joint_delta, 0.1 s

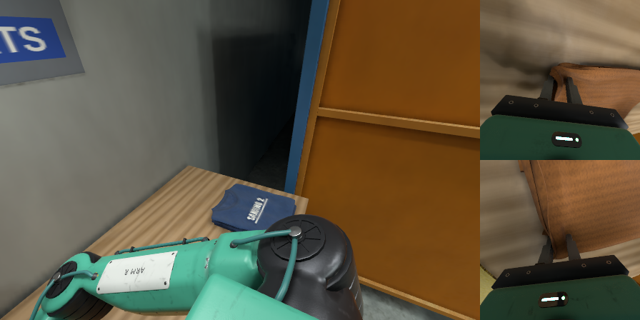R joints 69 -11 -111 83 -108 87 101, 385 140 817, 1 -25 -97, 0 -97 25, 25. L joints 67 37 -98 91 79 -57 -126, 572 143 818, 0 -25 -97, 0 -97 25, 25. Torso joints 729. Base. Head -66 32. Camera 92 -79 1542, 35 -78 -52, -91 -41 0

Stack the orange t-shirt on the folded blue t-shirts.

R500492495489509517497494 L489507511499515520480494 B500500500 E500500
